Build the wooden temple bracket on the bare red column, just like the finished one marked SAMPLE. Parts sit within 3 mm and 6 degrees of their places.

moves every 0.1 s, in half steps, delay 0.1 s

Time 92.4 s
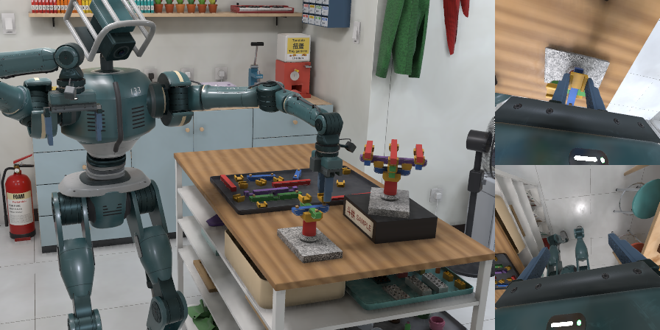C517 R392603638500600500410500456110e317561641 L558651670500600500531500405030e521589735

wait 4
L500504500501498499500
L501508501
L500510500
L500508500
L500506500
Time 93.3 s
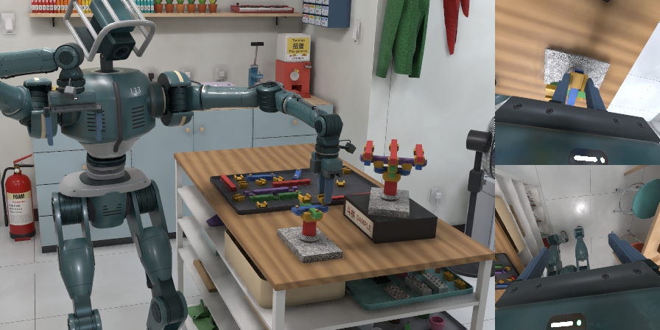C517 R392603638500600500410500456110e317561641 L558652670500600501532501405030e521590734

L500506500
L500508500
L500508500
hold
L499502499
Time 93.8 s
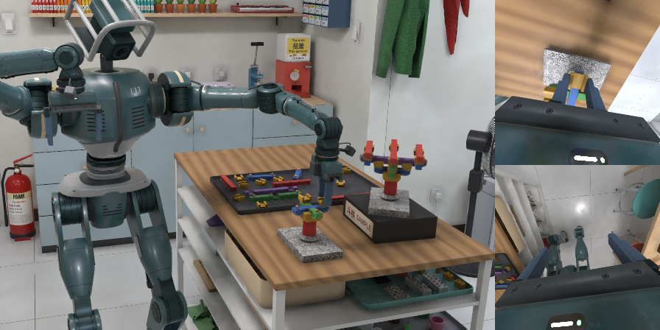C517 R392603638500600500410500456110e317561641 L558654670500600501532501405030e521591734

hold
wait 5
L500502500500500500510
hold
hold
hold
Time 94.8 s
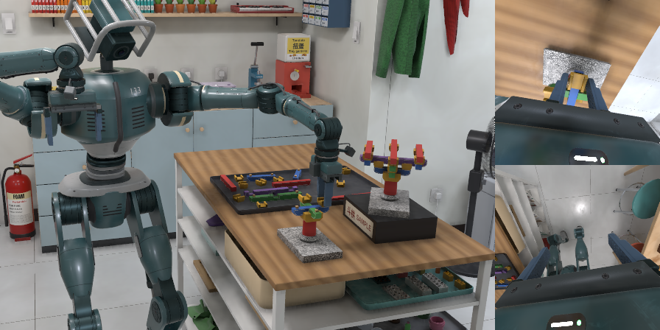C517 R392603638500600500410500456110e317561641 L558655670500600501532501405039e521591734

L500492500
L500480500
L504466510500502500500
L507456527501508501500
L510460548501518501505
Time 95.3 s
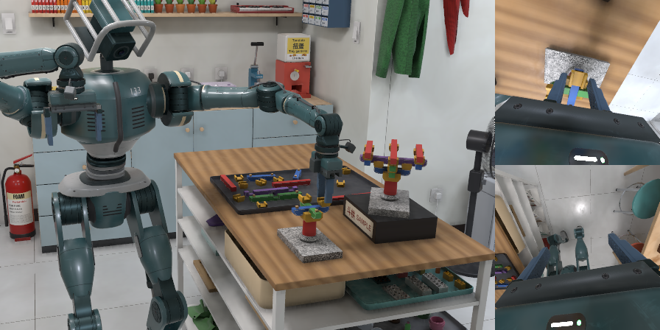C517 R392603638500600500410500456110e317561641 L558650671500600501531501405040e521589735

L517474570503528500500
L521486582506534500500e507492568
L521494585506536500500
L520498584506536500500
L520502584506536503500
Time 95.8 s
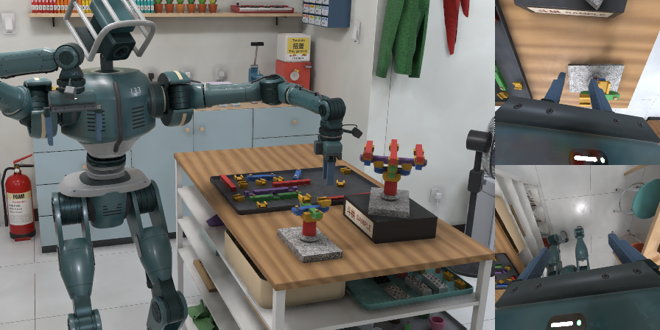C517 R392603638500600500410500456110e317561641 L562644690501600504505504400045e523587751

L521502585506538503500
L521500585504538501500
L521502585506536503500
L523506584507536502500
L521508582507536502500
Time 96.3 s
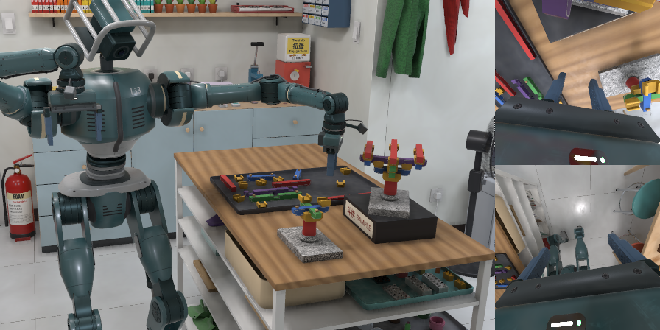C517 R392603638500600500410500456110e317561641 L568644713501600508470508405045e522591768

L520510584506536503500
L520512584504536504500
L520516584506536503500
L521520582507536504500
L521522582507536504500
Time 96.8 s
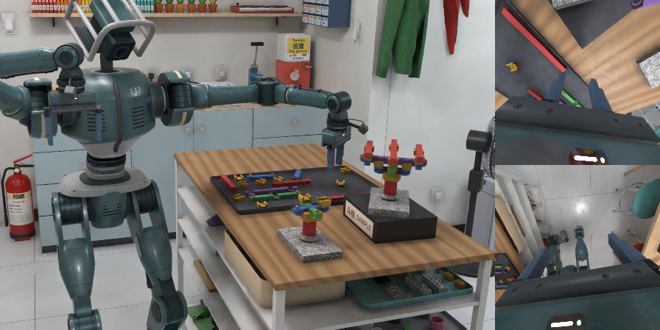C517 R392603638500600500410500456110e317561641 L574647737502599513439511422045e519595782

L520524581506536503500
L518526580506536506500
L521528580506536506500
L520532578507536504500
L518532580507536504500
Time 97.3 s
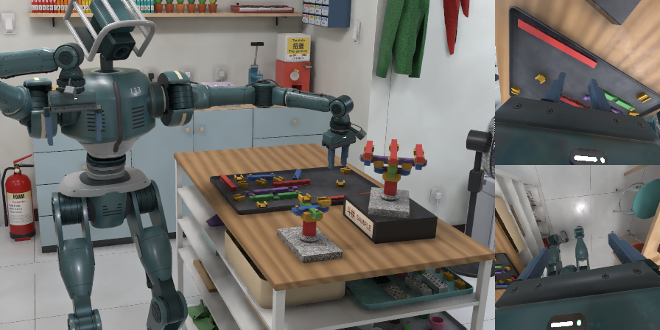C517 R392603638500600500410500456110e317561641 L580654759502598517415511448045e515598790

Re501500499 L520532578506536506500e491512517
L520532578506536506500
L520532575506536506500
L518534580507536507500
L518536577506536506500
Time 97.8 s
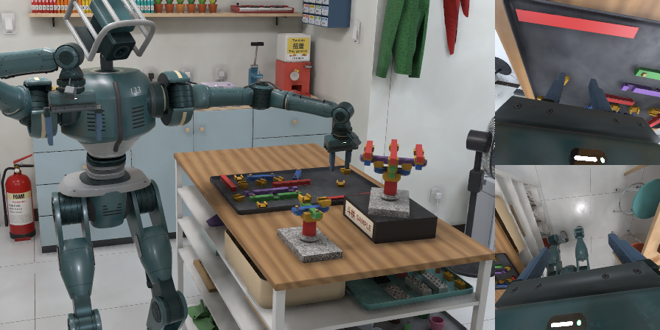C517 R392603638500600500410500456110e317561641 L585663781503598522402507481045e513600794

L517540570506534506500
L516544560506530506500
L513538543504522504500
L508530523501512501500
L504520507500504500500
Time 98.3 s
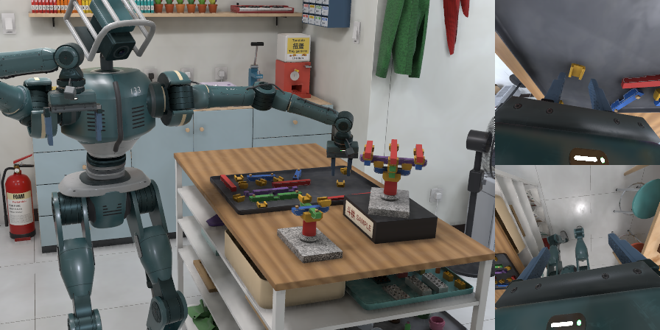C517 R392603638500600500410500456110e317561641 L589674799504597525400501510045e515600790

L501508501
hold
hold
hold
hold
L500506500501500501500
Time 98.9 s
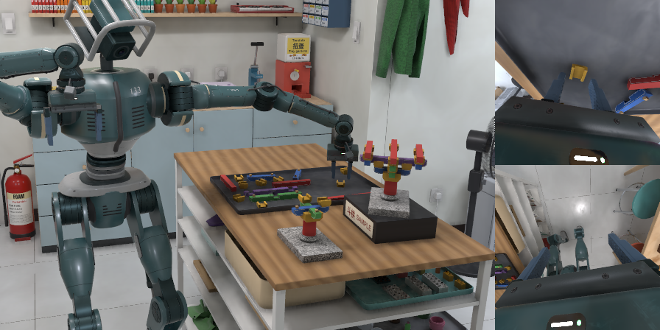C517 R392603638500600500410500456110e317561641 L589677800504597525401501512045e516599788

L499514501
L500524500
L500530500
L501524499
L500516500
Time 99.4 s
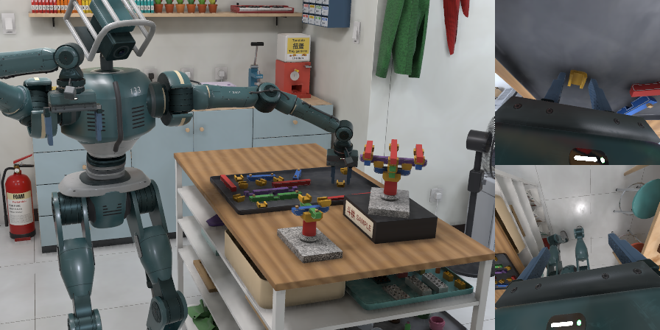C517 R392603638500600500410500456110e317561641 L589682800503596526401500512045e518600784

L500508500
hold
hold
L500500500500500500481
hold
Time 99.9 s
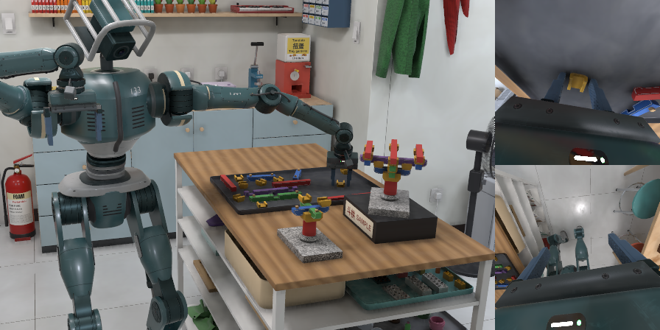C517 R392603638500600500410500456110e317561641 L589684800503596526401500512044e519600781

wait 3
L500500500500500500495
hold
hold
L499488501
L496476499
L487468490499502501500
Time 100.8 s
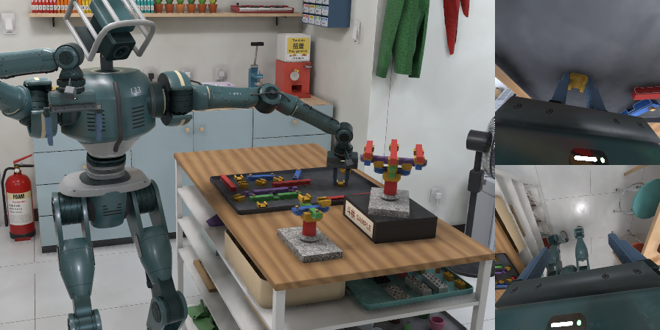C517 R392603638500600500410500456110e317561641 L589683800503596526401500512030e519600783

L481462480500506503500
L472460468499508501500e469500560
L456460451499514501500
L443462435499520501500
L439468425499520501500
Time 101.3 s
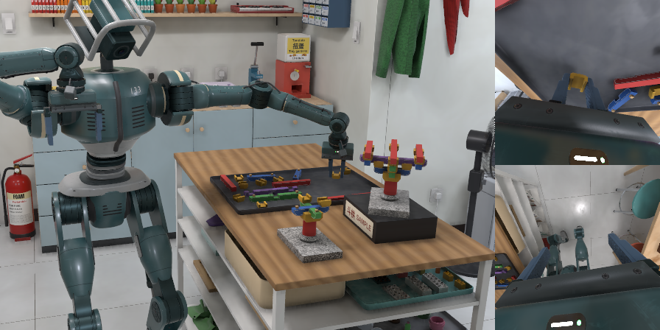C517 R392603638500600500410500456110e317561641 L583672792504597525402500519030e510600799

L439474423499520501500
L441476418497522503500
L442476417499522504500
L445478414499522504500
L446478413499524504500e509506489
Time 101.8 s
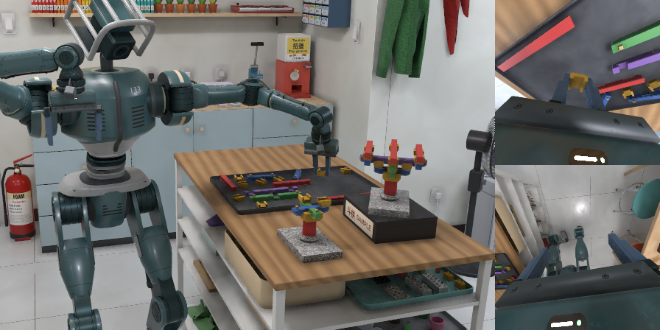C517 R392603638500600500410500456110e317561641 L567664771509597522408500538030e505599806

L449476413499524504500
L453476411499522501500
L456476412499522501500
L459476409499522501500
L462474409499522501500
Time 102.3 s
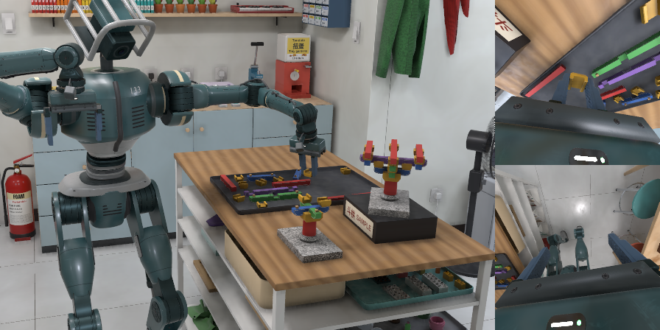C517 R392603638500600500410500456110e317561641 L554657747513597519418500557030e509599801

L466474407500522500500
L468476406500522500500
L469476405500524500500
L475478405500522500500
L479480403500522500500
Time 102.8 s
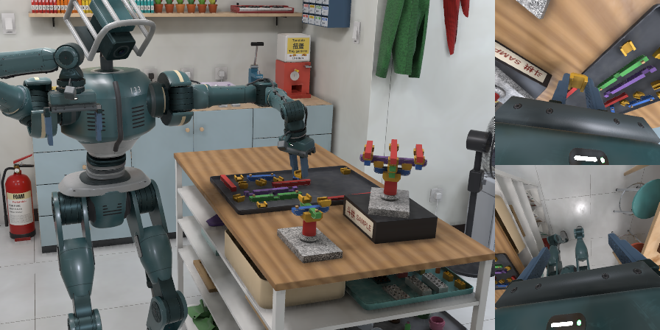C517 R392603638500600500410500456110e317561641 L544650721517597516433500574030e518596785

L481482402500522500500
L482484401500522497500
L485486401500522497500e511484411
L488490401501522499500e504478410
L490496398501522499500
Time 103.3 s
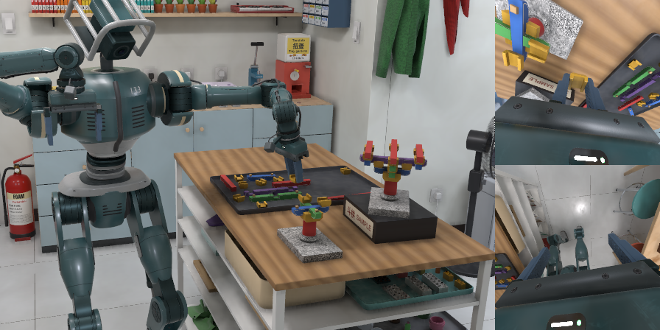C517 R392603638500600500410500456110e317561641 L539645693520597513449499586030e523592761

L495500399500520497500
L497508405500520497500
L499516418500516497500
L500524445499510499500
L502526470
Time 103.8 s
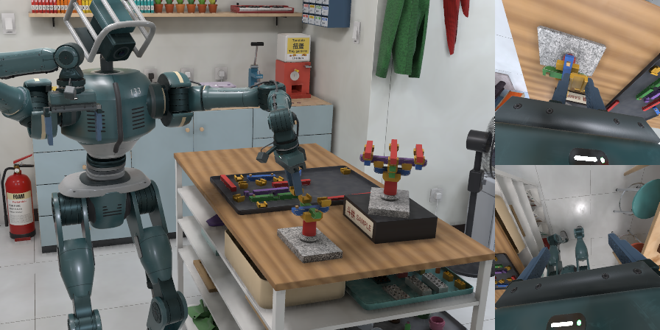C517 R392603638500600500410500456110e317561641 L537646667524597510466498594030e521590736

L502522490500502500500
L501514499
L500506500
hold
hold
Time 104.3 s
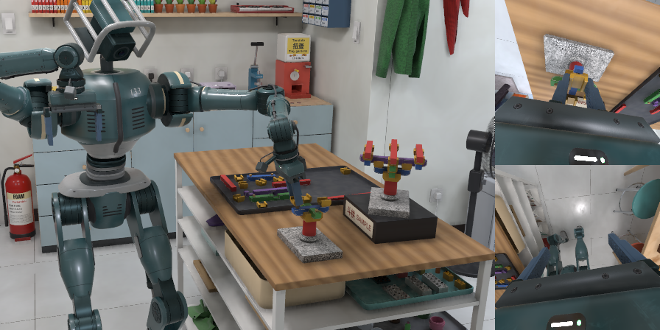C517 R392603638500600500410500456110e317561641 L537651663524597510469499595030e520592732

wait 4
L500504500499500499500
L499506499
L500506500499498499500
L500506500
L500508500
L500508500
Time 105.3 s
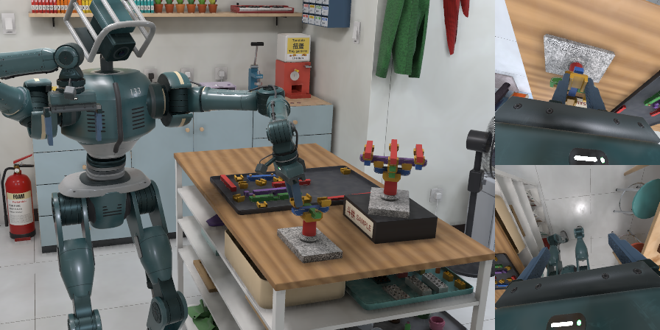C517 R392603638500600500410500456110e317562641 L537653663525596509468500595030e520593733

L500508500
L500506500
L500504500
hold
L501502501500502500500
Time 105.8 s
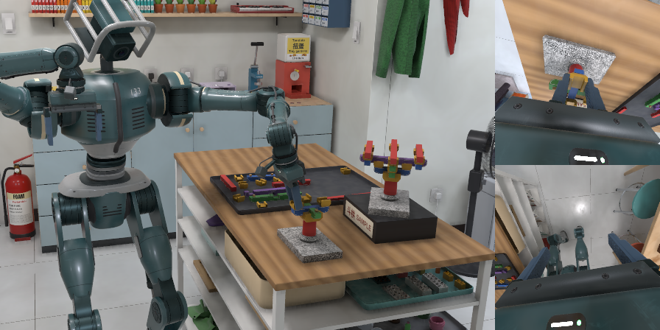C517 R392603638500600500410500456110e317562641 L537654663525596509468500595030e520593733

hold
hold
L500502500500500500510
hold
hold
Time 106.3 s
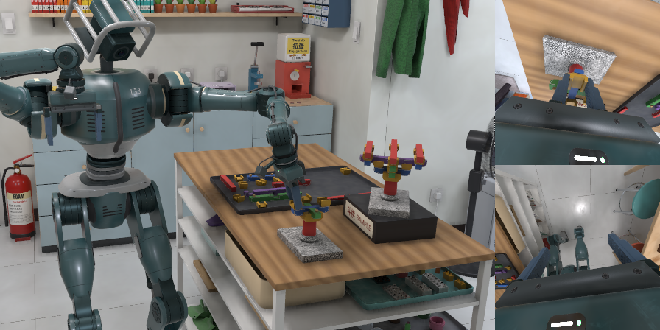C517 R392603638500600500410500456110e317562641 L537654663526596508469500595032e520593733

hold
L500492500
L500480500
L504466510
L509456527
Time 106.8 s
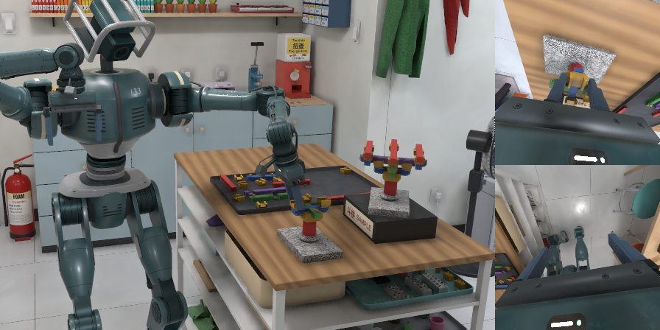C517 R392603638500600500410500456110e317562641 L537653663526596508469500595040e520593733

L519460551501500499505
L528472575503500494500e513488571
L534486593503500494500e511492586
L535496600503500494500
L535502600502500493500
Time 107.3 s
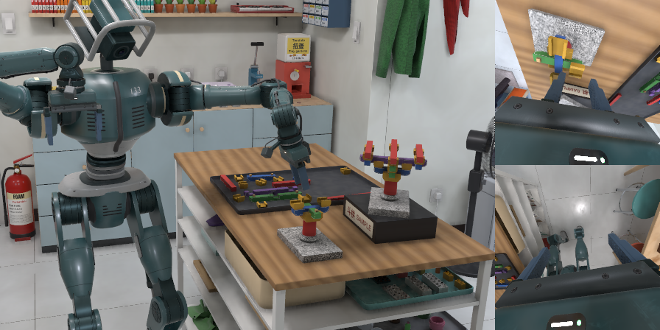C517 R392603638501600500410500456110e317561641 L543644679528595509469500595045e523590749

L535504600502500493500
L536506598503500494500
L536508598503500494500
L536510598504500493500
L535512600504500493500
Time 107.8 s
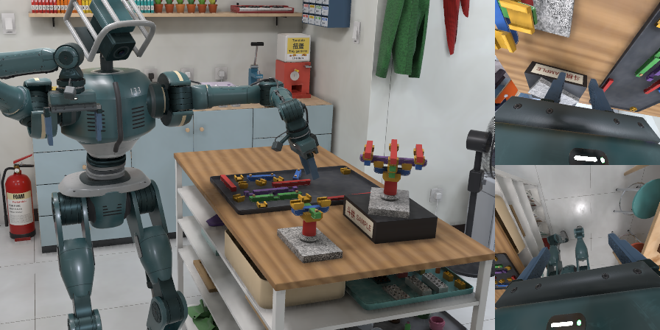C517 R392603638501600500410500456110e317561641 L553645707534593511469501595045e521594775

L534516598502500493500
L535518597502498493500
L535518597503498494500
L535518597503500494500
L535520597503500492500e457514559
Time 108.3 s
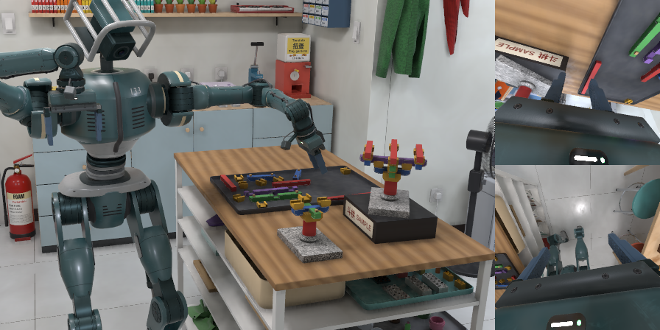C517 R392603638501600500410500456110e317561641 L563649735540591513469500595045e512599796

L535520597503500492500e457516553
L535520597502500493500e457516547
L534520598502500493500
L534518598502500493500
L535518597503500494500
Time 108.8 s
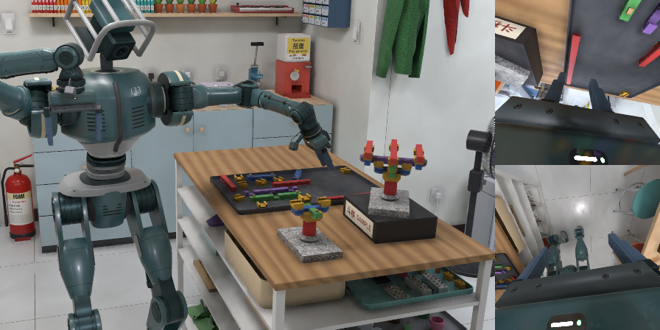C517 R392603638500600500410500456110e317561641 L573655762546587515469501595045e499602811

L535520597502500493500
L535520597503500492500e466512525
L535518597503500492500
L534520595502500493500
L532520597502500493500
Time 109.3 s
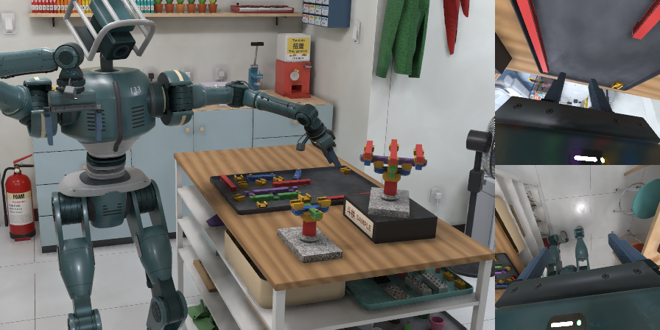C517 R392603638501600500410500456110e317561641 L582660789552584516469500595045e491604818

L534518598502500493500e491510506
L535518597503500494500e497516500
L535520597504500493500
L534520595503500492500
L535520594502500493500
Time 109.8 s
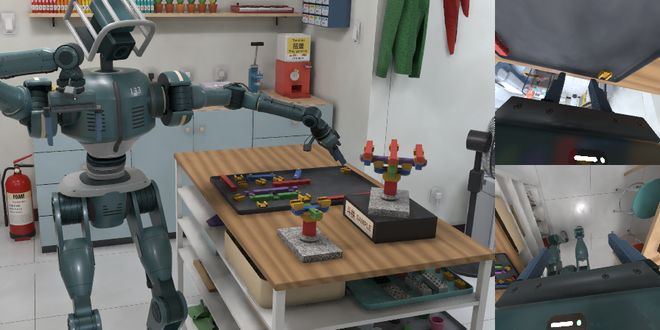C517 R392603638500600500410500456110e317561641 L592666816557580518469500595045e489606819

L534524587502500493500
L528532575502500493500
L520532553
L511526526
L504518507501500499500
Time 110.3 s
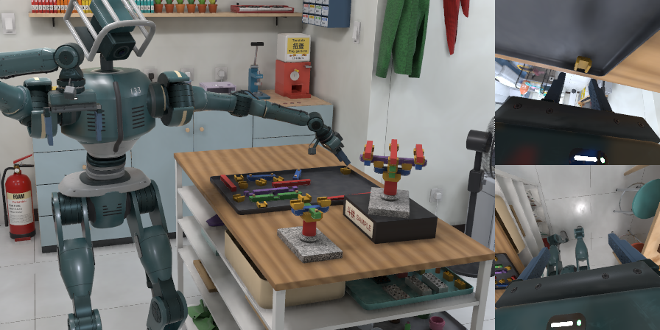C517 R392603638501600500410500456110e317561641 L600673839561577519470501595045e495612813

hold
L501502499
hold
hold
hold
L499506499
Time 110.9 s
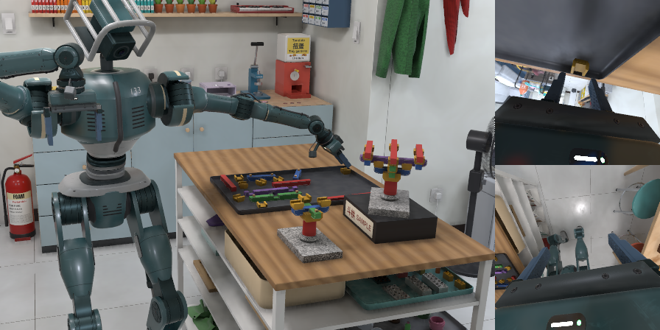C517 R392603638500600500410500456110e317561641 L600676839561577519470500595045e496614812

L500514497
L500524500
L500530500
L500526500
L500516500
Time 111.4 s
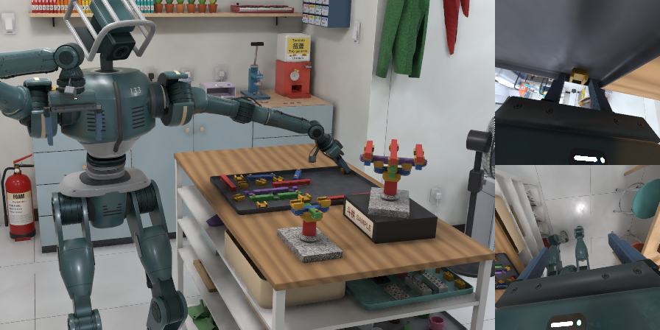C517 R392603638500600500410500456110e317561641 L600682839561577519470500595045e497617810

hold
L500502500
L500500500500500500481
hold
hold
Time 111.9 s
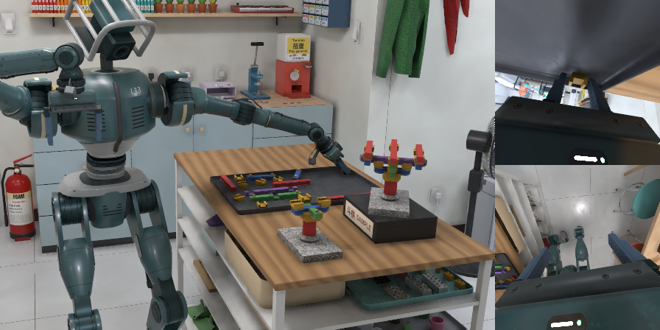C517 R392603638500600500410500456110e317561641 L600683839561577519470500595037e498618809

hold
L500502500
hold
L500502500500500500495
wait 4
L500490500
L499478499
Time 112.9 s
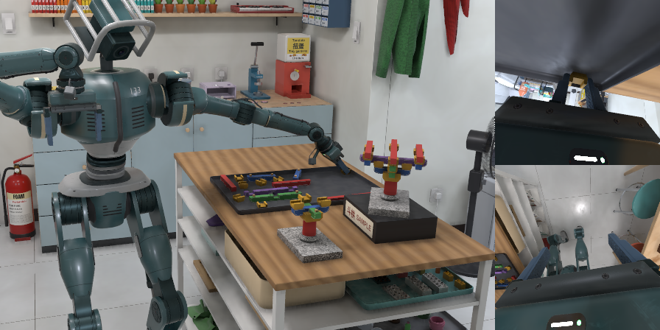C517 R392603638500600500410500456110e317561641 L600683839561577519470500595029e498618809

L493466487
L485460473
L474466450e463466539
L462478429e458474537
L455488419500498500500e463482530
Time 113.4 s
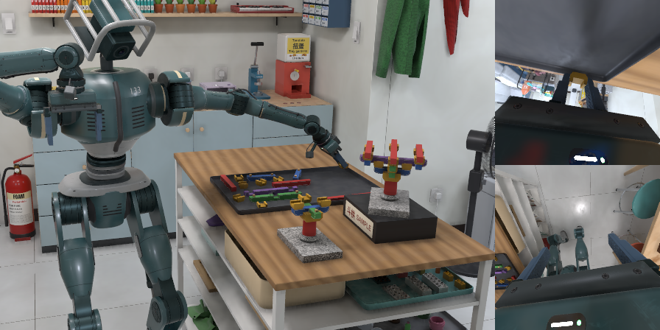C517 R392603638500600500410500456110e317561641 L596674831562576520470500595029e491611817

L453494414e468492522
L453498414e471500516
L453500414e481508510
L453502414e484508507
L455504413e496506501
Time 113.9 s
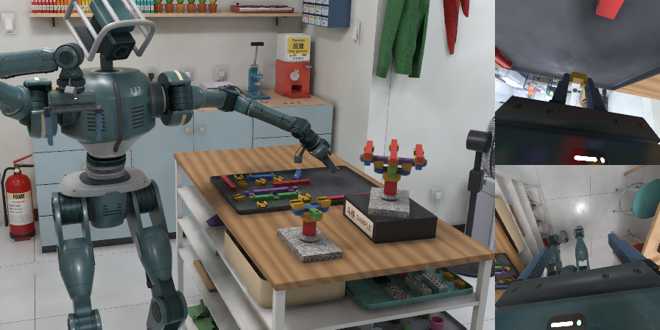C517 R392603638500600500410500456110e317561641 L582672807562576520469500595029e482609823

L455508416e499510499
L458512421e506512494
L470520443e511510492
L481526463e509514492
L490524481e506510494
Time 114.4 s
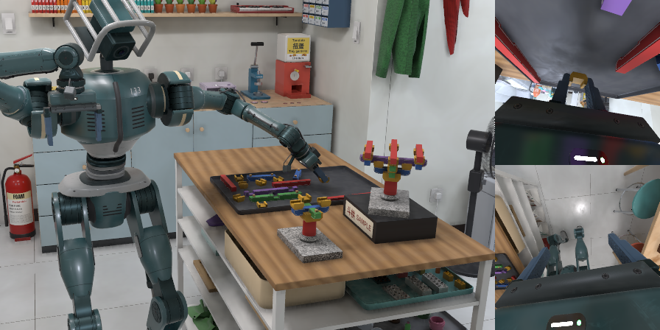C517 R392603638500600500410500456110e317561641 L572675788561576520468500595029e483611822

L497518494
L500510500
hold
hold
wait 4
L500504500
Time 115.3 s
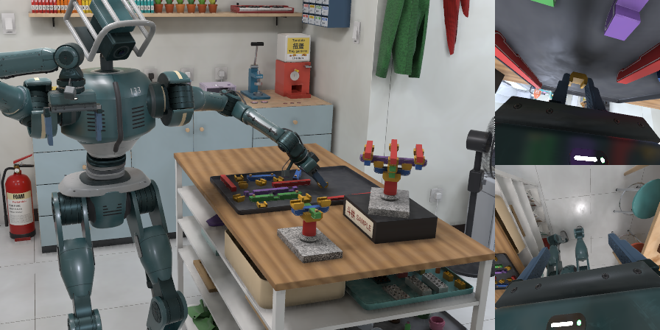C517 R392603638500600500410500456110e317561641 L571679786561576520469500595029e483613821

L501508501
L503512500
L501514499
L501512499
L501508499
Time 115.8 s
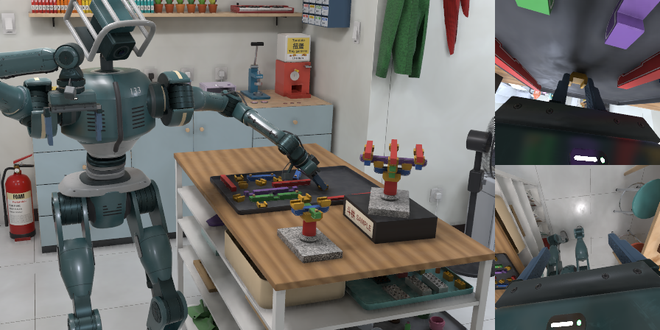C517 R392603638500600500410500456110e317561641 L571681786561576520469500595029e484613821

L500504500
hold
hold
hold
L500500500500500500510
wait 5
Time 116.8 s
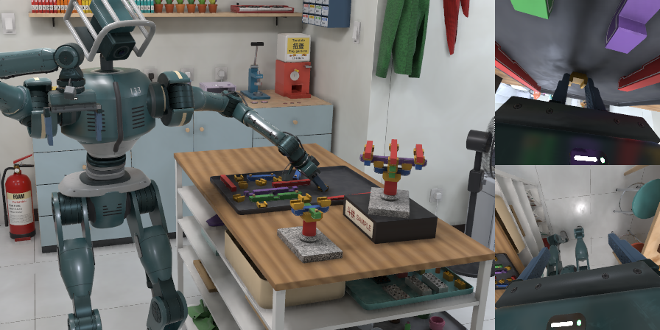C517 R392603638500600500410500456110e317561641 L572682786561576520469500595029e485613820

hold
hold
L500498500
L500488500
L500476500e497494503
L500466500500500503500e496492504
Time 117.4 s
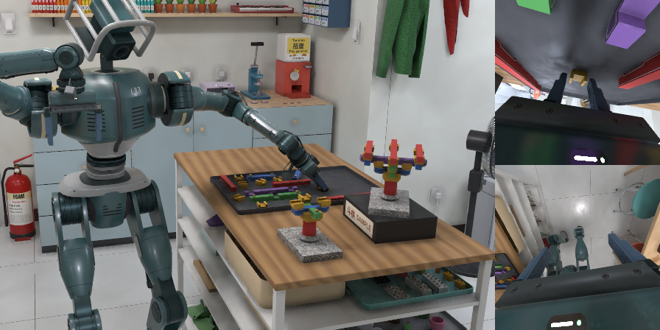C517 R392603638500600500410500456110e317561641 L572680786561576520469500595039e484613821

L501462501499500504500e496490504
L500472500497500511500e501490501
L499488501494500520500
L499494499492500527500
L499494499491500531500
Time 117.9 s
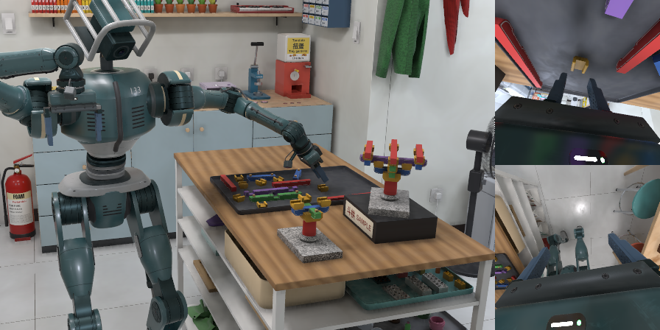C517 R392603638500600500410500456110e317561641 L571674787552584517469500595039e485610821

L499494499490500532500
L500494500488500534500
L500496500488500534500
L501500501490500532505e536500474
L501504499490500532500
